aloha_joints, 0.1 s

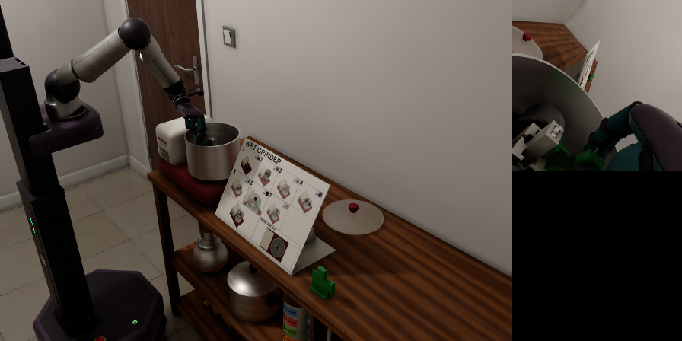R joints 51 58 47 111 78 -91 -40, 422 -264 227, -17 -34 -93, 2 -94 34, 9, tips 15 33 124, 24 58 125, 6 57 125, -10 43 56, -22 42 51. Torso joints 836. Base. Camera -471 -1731 1054, 54 68 -50, 77 -63 -3
[0.891, 1.010, 0.829, 1.944, 1.361, -1.594, -0.705, 0.10, 0.015, 0.033, 0.124, 0.024, 0.058, 0.125, 0.006, 0.057, 0.125, -0.010, 0.043, 0.056, -0.022, 0.042, 0.051, 0.836, 0.000, 0.000, 0.000]

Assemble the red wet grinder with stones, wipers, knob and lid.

[0.981, 0.983, 0.877, 1.931, 1.404, -1.490, -0.806, 0.00, 0.016, 0.049, 0.119, 0.022, 0.051, 0.123, 0.006, 0.051, 0.122, -0.010, 0.043, 0.056, -0.021, 0.042, 0.051, 0.836, 0.000, 0.000, 0.000]
